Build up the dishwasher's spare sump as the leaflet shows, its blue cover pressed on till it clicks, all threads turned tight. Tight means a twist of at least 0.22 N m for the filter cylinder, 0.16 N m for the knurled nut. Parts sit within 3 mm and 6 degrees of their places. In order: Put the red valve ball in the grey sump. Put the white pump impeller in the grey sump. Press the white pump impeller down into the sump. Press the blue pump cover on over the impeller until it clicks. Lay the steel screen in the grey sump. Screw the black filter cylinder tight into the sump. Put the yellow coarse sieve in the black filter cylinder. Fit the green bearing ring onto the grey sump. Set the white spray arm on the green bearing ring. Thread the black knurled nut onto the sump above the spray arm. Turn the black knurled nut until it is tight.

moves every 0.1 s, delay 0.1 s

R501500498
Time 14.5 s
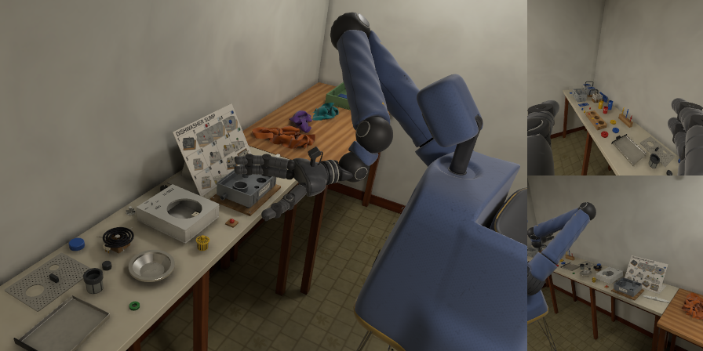C531 R507647473407508463462487592152t500408677i515590678m485590678e573583601

hold
hold
R500499497
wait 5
Rt500501500i500499500m500499500
R501499498t500509500i500491500m500491500
R502499498t500512500i500488500m500488500
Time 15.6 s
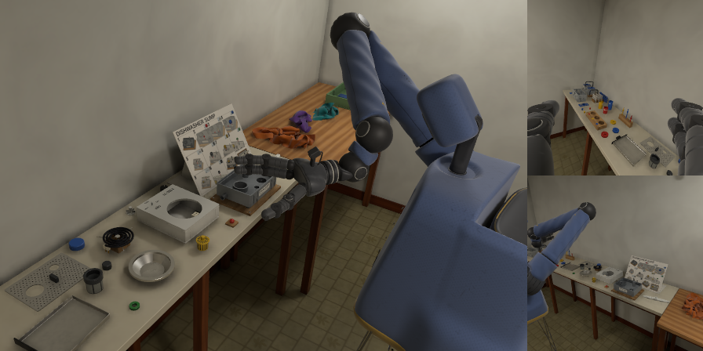C531 R507647473407508463462487592152t500409677i515589678m485589678e573583601

Rt500511500i500489500m500489500
R501500498t500509499i500490499m500490499
Rt500507499i500489499m500489499
Rt500506500i500489500m500489500
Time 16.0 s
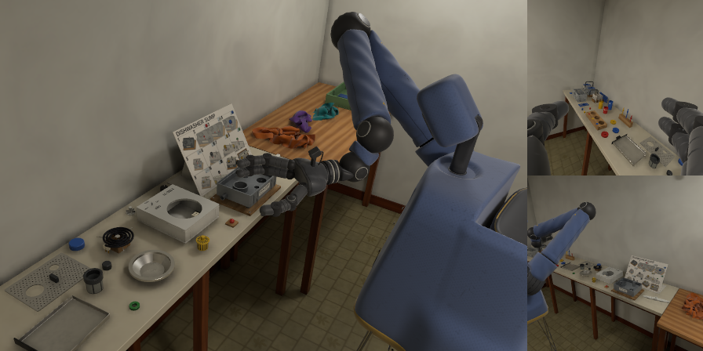C531 R507647473407508463462487592128t500423677i515574678m485574678e574582601

Rt500506500i500488500m500488500
Rt500507500i500488500m500488500
R501499497t500508500i500488500m500488500
R501499495t500508500i500488500m500488500
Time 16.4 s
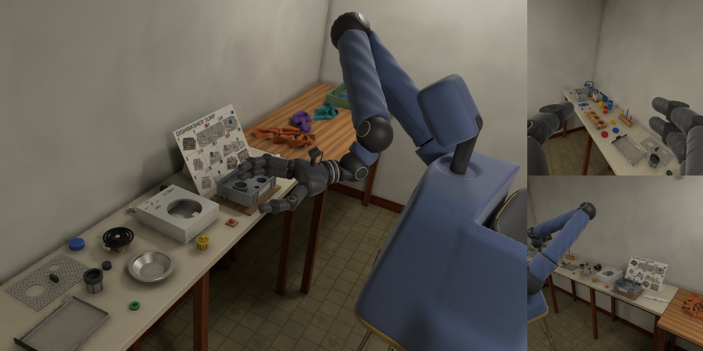C531 R507647473407508463462487592106t500431677i515560678m485560678e574582601

Rt500509500i500488499m500488499
R501499497t500509500i500488494m500488494
Rt500509500i500488489m500488489
Rt500509500i500487484m500487484
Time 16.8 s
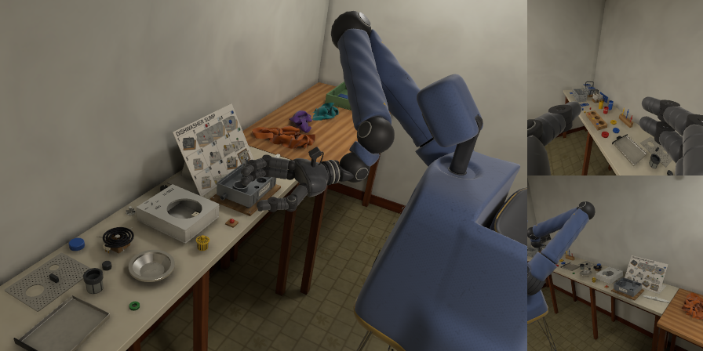C531 R507647472407508463462487592080t500441677i515544675m485544675e574581599

Rt500510499i500489487m500489487
Rt500512493i500489493m500489493
Rt500512488i500492498m500492498
Rt500512484
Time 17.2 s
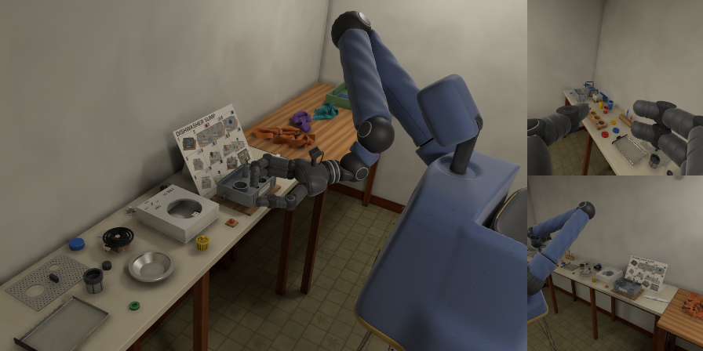C531 R507647473407508463462487592053t500455673i515530660m485530660e574581599

R501498498t500512488
R501494498t500509493e499500505
R500489498t500507498i500499500m500499500e498494505
R500484497t500503501e498489504
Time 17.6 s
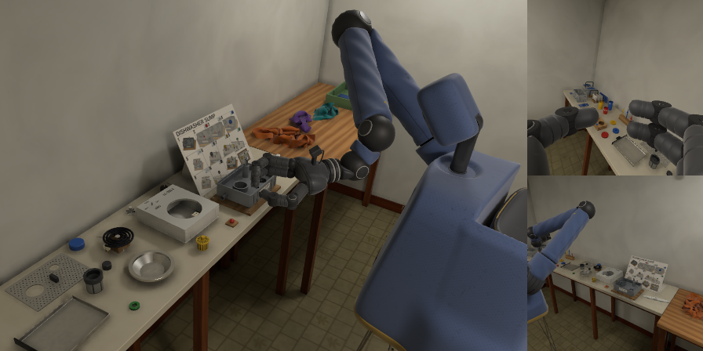C531 R507645473407508463462487592035t500469659i515526660m485526660e574581600

R501481497t500499502i500495498m500495498e499486505
R501477498t500502500i500500499m500500499e501484507
R501473498i500501500m500501500e502483508
R501476498i500502501m500502501e500485507
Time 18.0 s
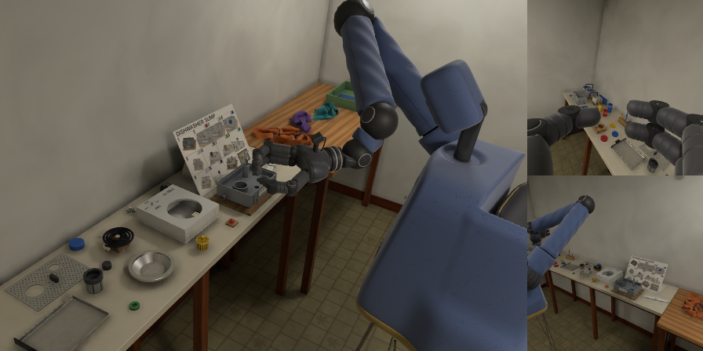C531 R507636473407508463462487592031t500471660i515524659m485524659e574572600

R500479498e498486505
R500479497e498485505
R500481497e498485504
R501480497e498484505
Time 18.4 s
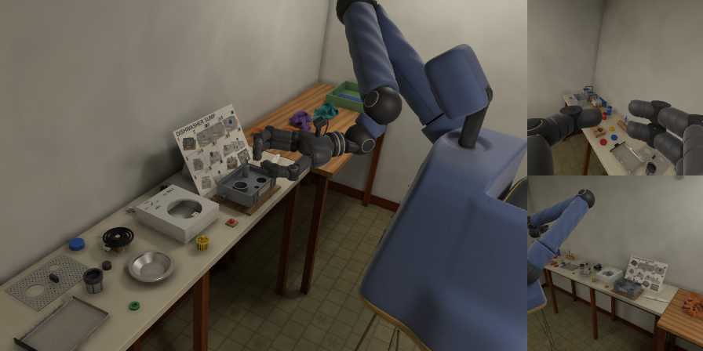C531 R507627473407508463462487592031t500472659i515526660m485526660e575563600

R501479498e498484505
R501478498e499484506
R501477498e499484506
R500477497e499484505
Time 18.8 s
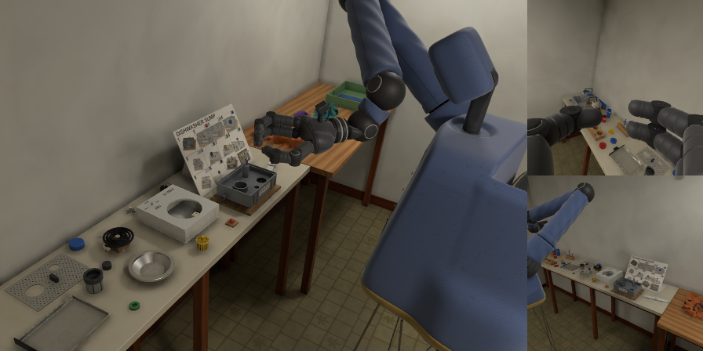C531 R507617473407508463462487592031t500472659i515526660m485526660e575554600

R500479497e498485505
R501480497e498485505
R501480498e498485505
R501478498e499484506
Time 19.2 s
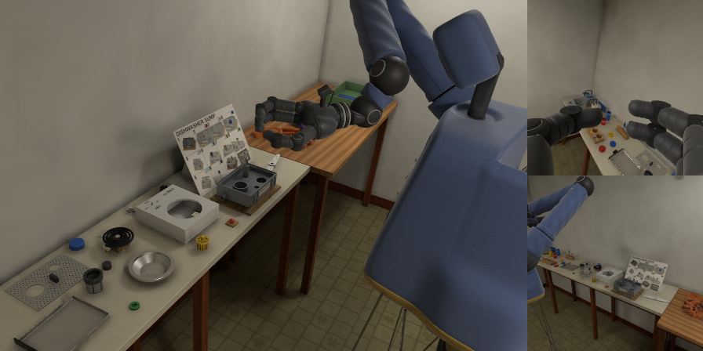C531 R507609473407508463462487592031t500472659i515526660m485526660e575545600

R500478498e499484506
R500478497e499484505
R501479497e498485505
R501479497e498485505
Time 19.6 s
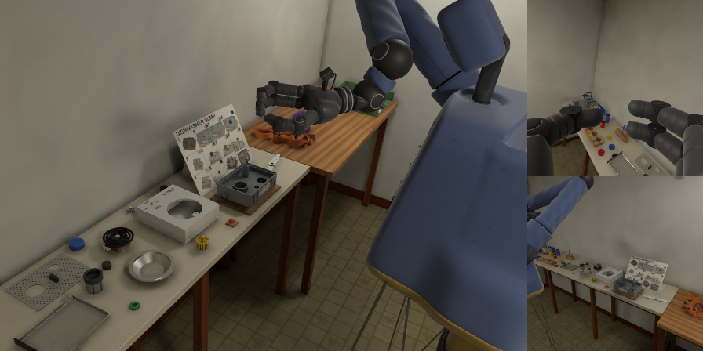C531 R507598473407508463462487592031t500472659i515526660m485526660e575535600

R501481498e497485505
R501486498e495487503
R500491497e496493504
R500495497e498500505
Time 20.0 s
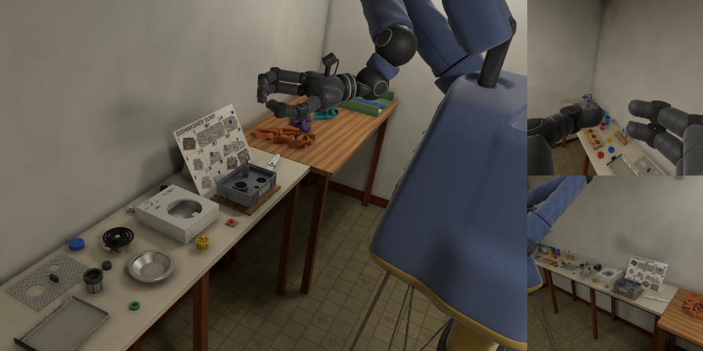C531 R507591473407508463462487592031t500472659i515526660m485526660e574527599

hold
hold
hold
hold
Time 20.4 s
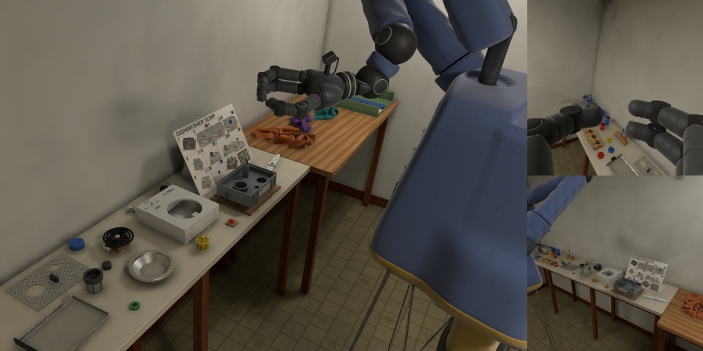C531 R507591473407508463462487592031t500472659i515526660m485526660e574525599

hold
B503502506
B508504518
B514508531
B520512543
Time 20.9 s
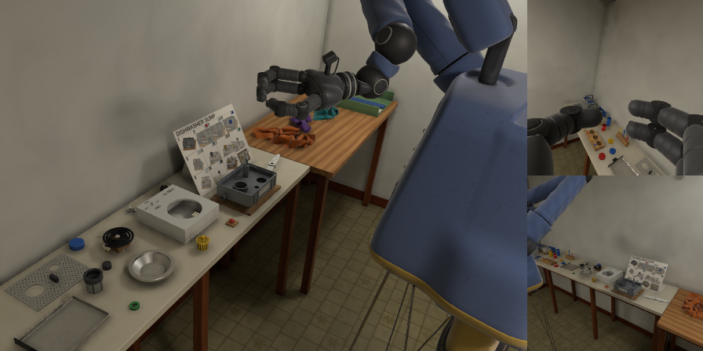C531 R507590470408508461460486591031t500472659i515526660m485526660e569526598

B525515554
B529517564
B531519569
B533520573
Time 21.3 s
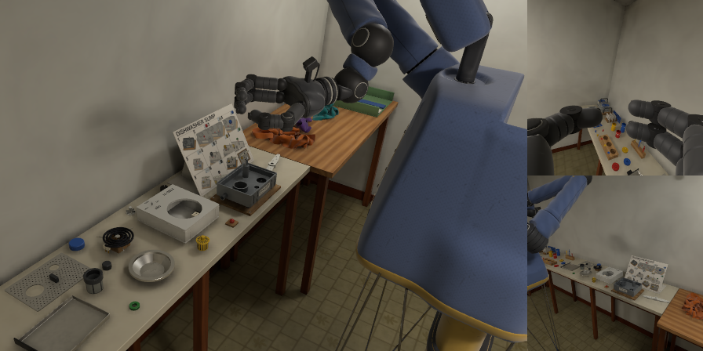C531 R496591451416508447446487583031t500472659i515526660m485526660e539527588

B534521575
B534520574
B532519570
B529518564
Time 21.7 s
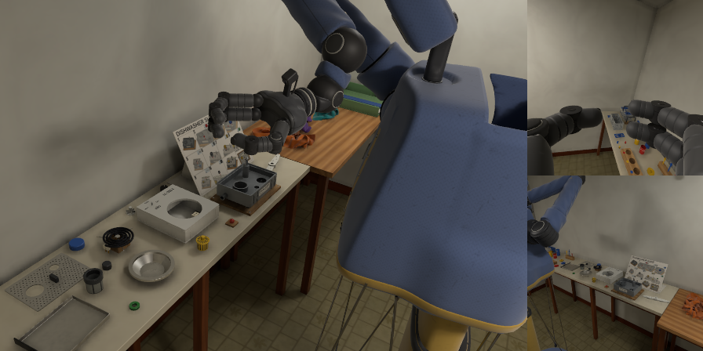C531 R490591422429508430429487569031t500472659i515526660m485526660e502525564

B525515554
B521512544
B514509532
B508505519
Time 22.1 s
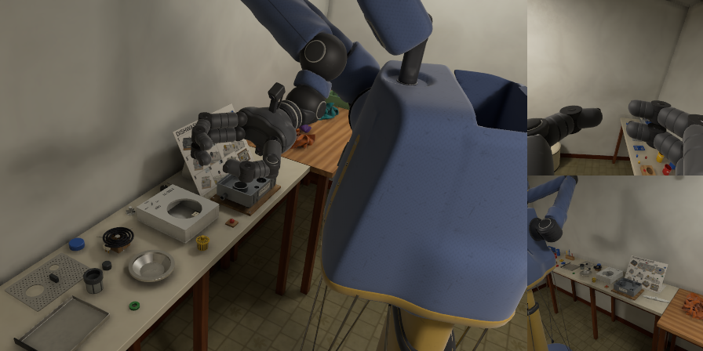C531 R488591400442508419419487557031t500472659i515526660m485526660e477524542

hold
hold
hold
hold
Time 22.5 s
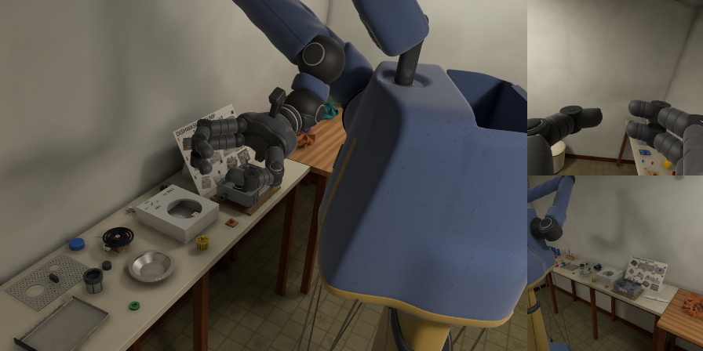C531 R490591395445508417417486554031t500472659i515526660m485526660e473524537

hold
hold
hold
hold
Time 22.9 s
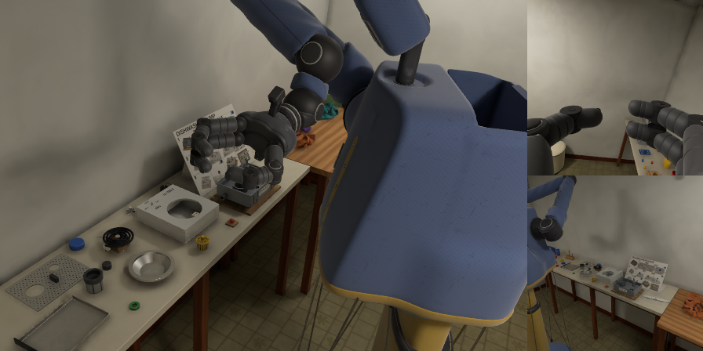C531 R489591396445508417417487554031t500472659i515526660m485526660e472526538

hold
hold
R496505506501500497500
R489512515503501494500
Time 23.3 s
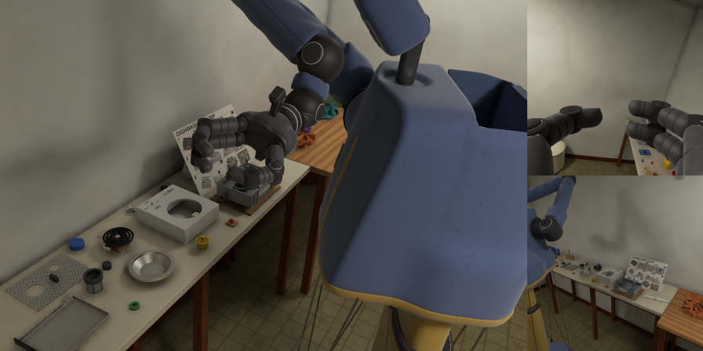C531 R490591396445508417417486554031t500472659i515526660m485526660e472525538

R482517524507501491500
R478521530510502488500
R475524536514503484500
R473527538519504482500e506510559
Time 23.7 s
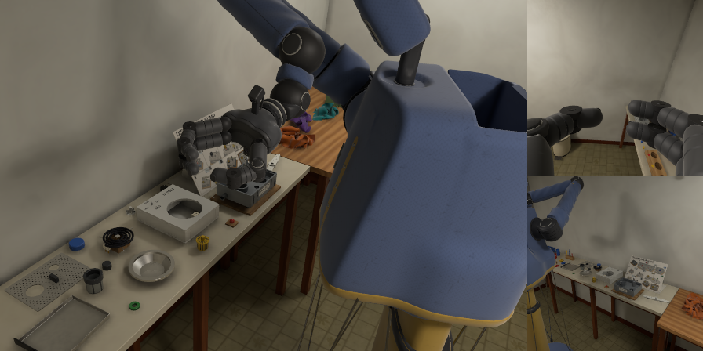C531 R482598406445522419417493555031t500472659i515526660m485526660e467535555

R472528538522506482500
R471528538524508482500
R470529537525510483500
R469530537524511486500
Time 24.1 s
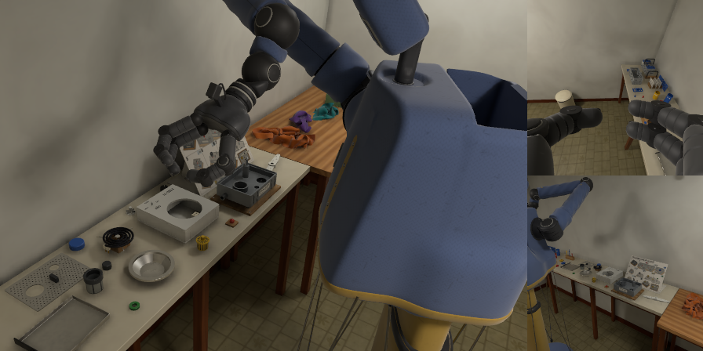C531 R471610423449553433420498559031t500472659i515526660m485526660e471536574

R468531539520512489500
R469530539515512493500e502499504
R470531541510511497500e499507513
R471531542505510500500e496518523
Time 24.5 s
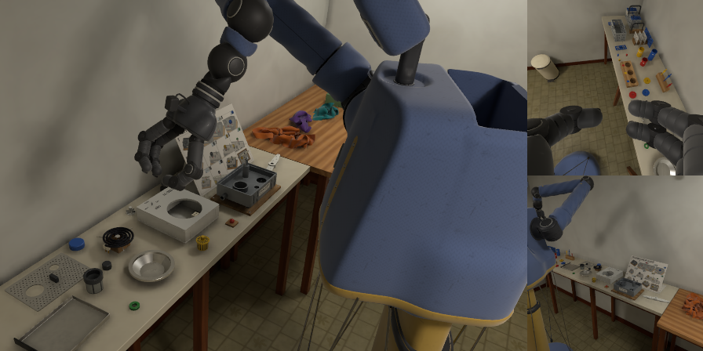C531 R458624440454579460429494570031t500472659i515526660m485526660e473534577

R471531543502509501500e495525530
R470531542501509501500e496526530
R470531540501509501500e497527529
R470532539501510501500e497529530
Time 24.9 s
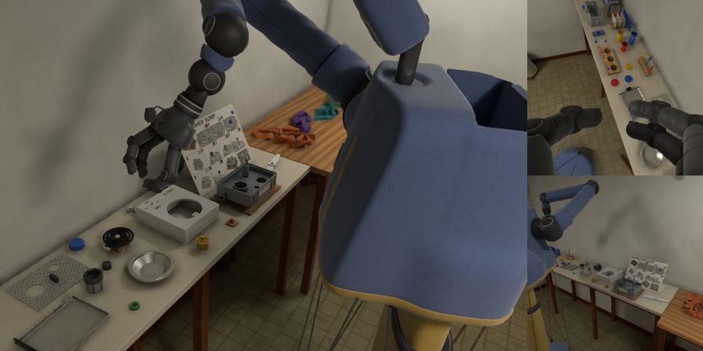C531 R443640463450582472440491580031t500472659i515526660m485526660e472543588

R470531539500510502500e499530531
R471531540500509502500e501531532
R471531541501509502500e502532532
R471531542501509502500e503533531
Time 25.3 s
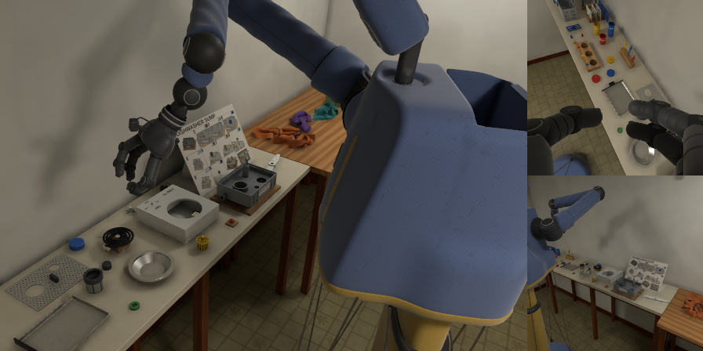C531 R430654481446582480452490587031t500472659i515526660m485526660e471555601

R471532541500509502500e505533532
R470531540500509502500e506533531
R470531541500509502500e508533530
R471531540500509502500e509533530
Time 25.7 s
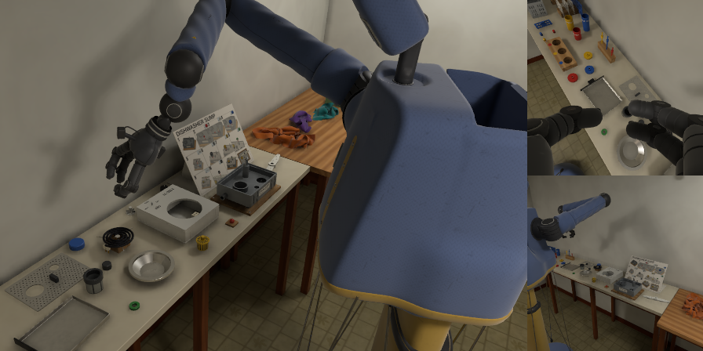C531 R418667498443581486462489592031t500472659i515526660m485526660e473569614

R471531541499508502500e511532528
R472531541499508503500
R476532542499509503500
R482533544500509502500
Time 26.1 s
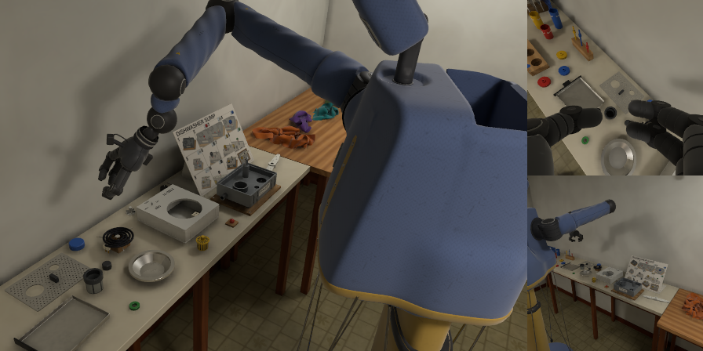C531 R404683519439579494476489597031t500472659i515526660m485526660e478582625

R493534547500508501500
R506533545499508500500e524525531
R520532544499509499500e525521529
R530529540499508499500e526519528
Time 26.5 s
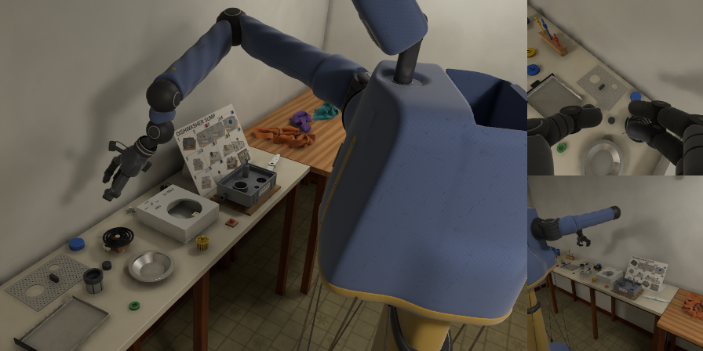C531 R400698540439579501489490599031t500472659i515526660m485526660e486593637

R539528536499508498500
R544525533499508497500
R546524531499508497500
R546524532499509497500
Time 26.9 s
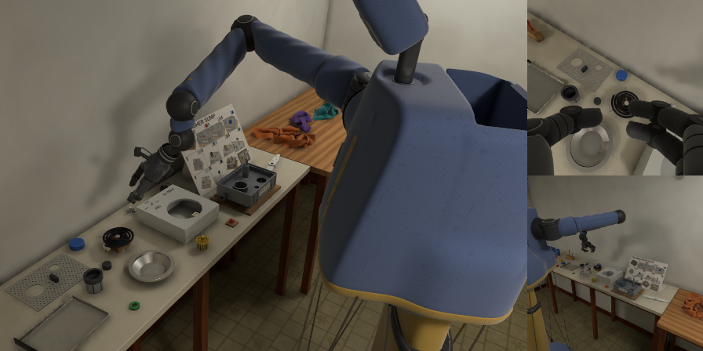C531 R413710555441580506499492600031t500472659i515526660m485526660e497600648

R545523532499509497500e532512523
R546524532500508497500
R546524532500508497500
R546524532500509497500
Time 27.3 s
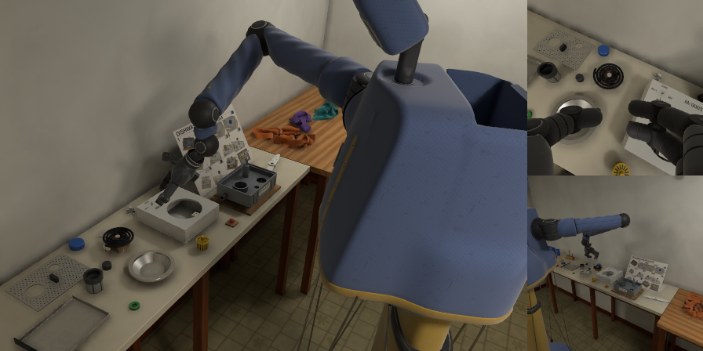C531 R436722571445583512513494599031t500472659i515526660m485526660e511606657

R545524532500509498500e539514521
R546524532501509498500e540514519
R546523532501509498500e544514519
R546523531500509496500
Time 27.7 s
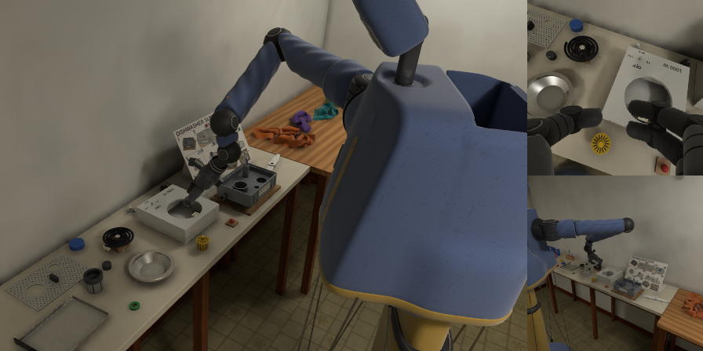C531 R456733586450585519526494596031t500472659i515526660m485526660e527613666

R545524532497509489500
R543524533493509483500
R541526534489509478500
R539527533486509476500
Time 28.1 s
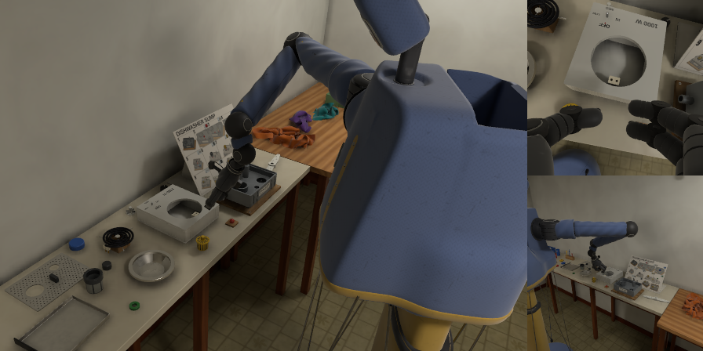C531 R476744600465592520537494593031t500472659i515526660m485526660e546616672

R529529529487508480500e531501507
R518532523489506484500e513503503
R508530514492505490500e502507500
R503525506496503494500e497510500
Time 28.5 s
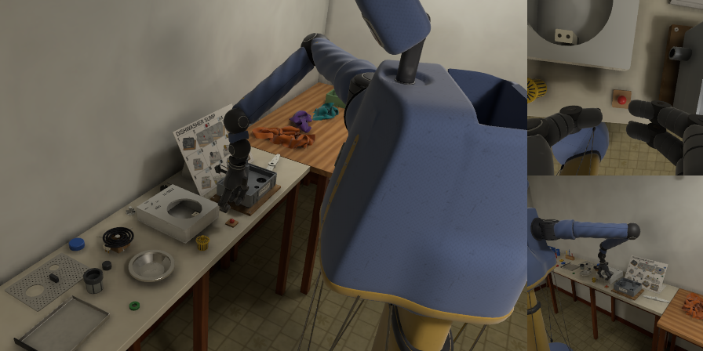C531 R490758612495600504547499588031t500472659i515526660m485526660e559617675

R500513501e498509500
R501503500
hold
hold
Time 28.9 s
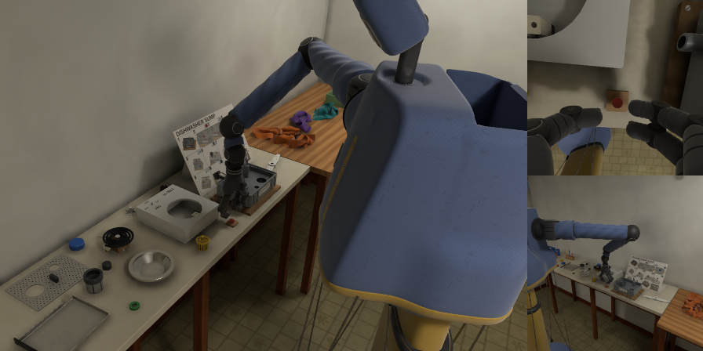C531 R490765614500600500549500587031t500472659i515526660m485526660e558620675

hold
hold
R499498499
R498498498
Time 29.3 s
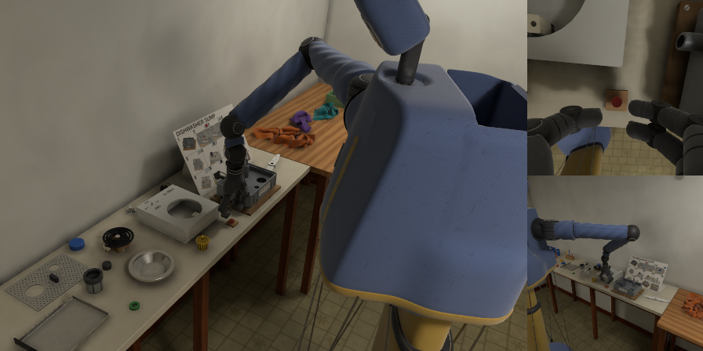C531 R491765614500600500549500587031t500472659i515526660m485526660e558620675

R499498498
hold
hold
R502506499500501500500
R502515499
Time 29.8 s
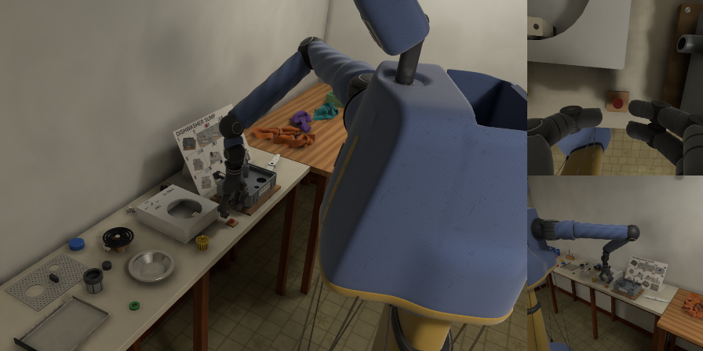C531 R490765614500600500549500587031t500472659i515526660m485526660e557620675

R502521499
R502522499
R502519499
R502514499499500501500
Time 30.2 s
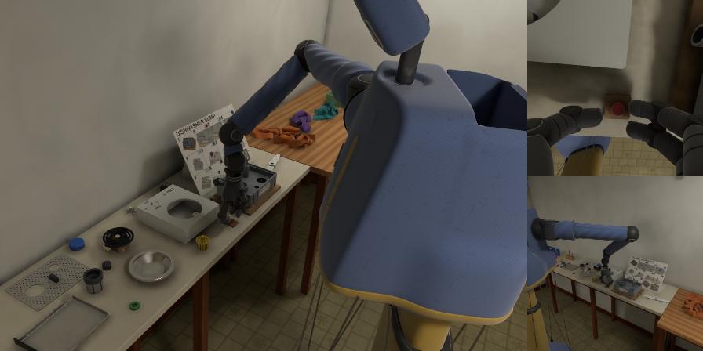C531 R490772614501600500550499587031t500472659i515526660m485526660e554623674

R501506498
hold
R501498499
hold
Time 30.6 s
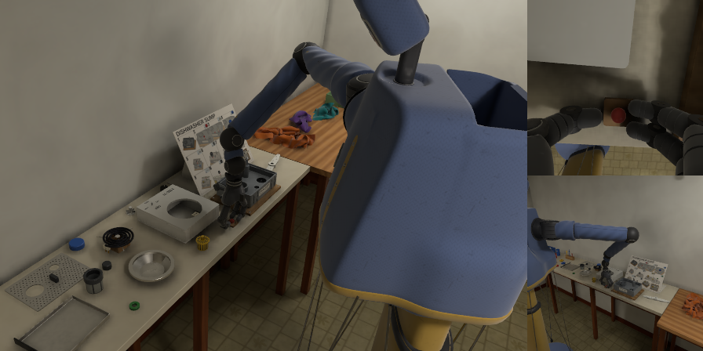C531 R491778614500600499550501587031t500472659i515526660m485526660e553625674

hold
hold
Rt500505500i500495500m500495500
hold
Rt500505500i500495500m500495500
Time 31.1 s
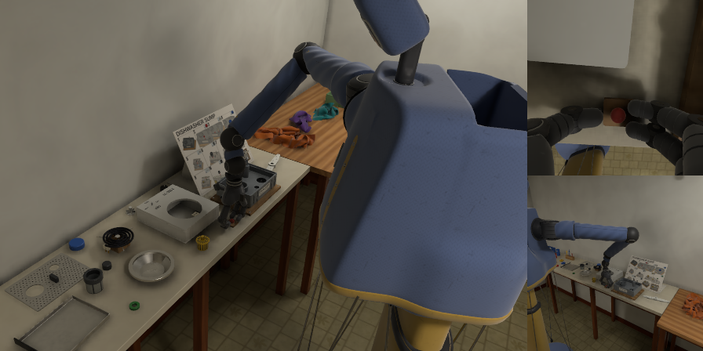C531 R491778614500600499550501587026t500475659i515524660m485524660e553625674

Rt500503500i500495500m500495500
Rt500503500i500495500m500495500
Rt500503500i500495500m500495500
Rt500504500i500495500m500495500
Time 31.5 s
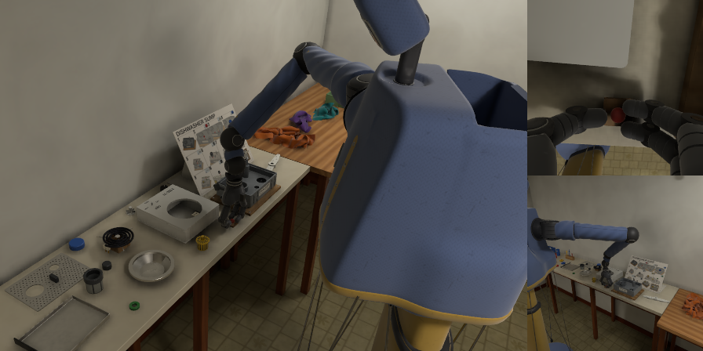C531 R491778614500600499550501587016t500479659i515518660m485518660e553625674

Rt500504500i500495500m500495500
Rt500504500i500501500m500495500
Rt500504500i500502500m500495500
Rt500500499i500498499m500499499
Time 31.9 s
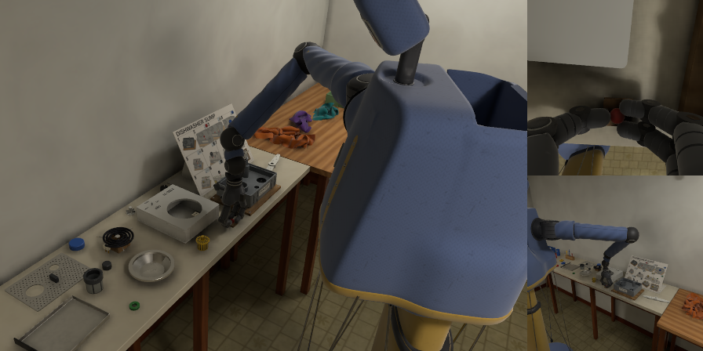C531 R491778614500600499550501587009t500483659i515514660m485513660e554625674

Rt500500498i500495498
hold
Rt500502499i500495499m500499500
Ri500497499
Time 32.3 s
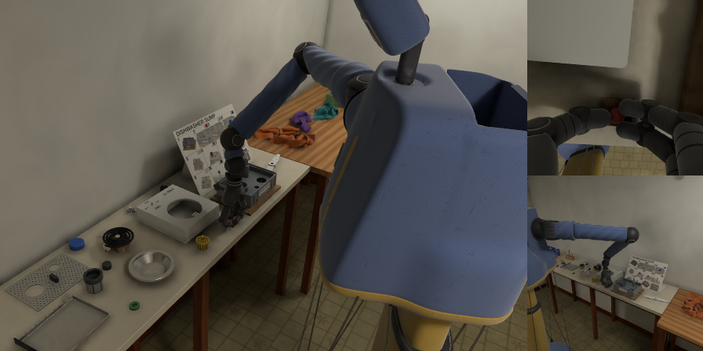C531 R491778614500600499550501587008t500483658i515514660m485512659e554625674

hold
Ri500497499
R501494498t500502499m500499499
R501485499
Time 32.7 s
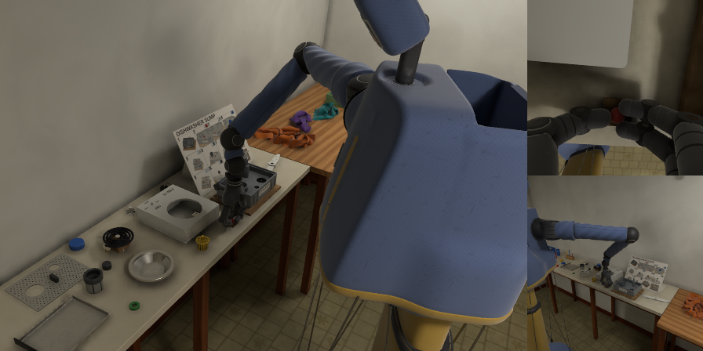C531 R491778614500600499550501587007t500483658i515514660m485512660e554625674

R503473502502500502500
R506463507505498505500m500499500e527485506
R510456516510497509500e542485508
R516455526515496513500m500498499
